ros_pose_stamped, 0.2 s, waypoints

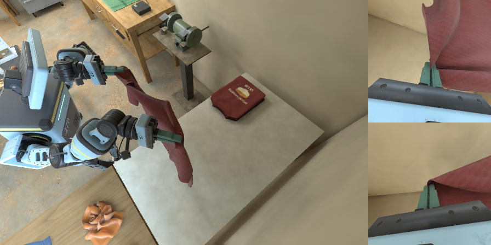R 769 -413 708, 93 -35 -13, -19 -14 -97, 2. L 578 -84 701, 99 -8 -13, -13 -9 -99, 2. Base. Camera 800 -635 1215, -1 48 -88, 99 -12 -7
right_pose: {position: {x: 0.7691, y: -0.4131, z: 0.7085}, orientation: {x: -0.490, y: 0.573, z: -0.575, w: 0.320}}
right_gripper: {position: 0.0024}
left_pose: {position: {x: 0.5779, y: -0.0839, z: 0.7009}, orientation: {x: -0.536, y: 0.526, z: -0.505, w: 0.425}}
left_gripper: {position: 0.0025}
base: {forward: 0.0000, left: 0.0000, turn_left: 0.000}

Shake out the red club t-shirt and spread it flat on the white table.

right_pose: {position: {x: 0.7761, y: -0.4130, z: 0.7033}, orientation: {x: -0.493, y: 0.575, z: -0.572, w: 0.316}}
right_gripper: {position: 0.0000}
left_pose: {position: {x: 0.5856, y: -0.0843, z: 0.6986}, orientation: {x: -0.540, y: 0.529, z: -0.501, w: 0.421}}
left_gripper: {position: 0.0002}
base: {forward: 0.0001, left: -0.0001, turn_left: 0.000}
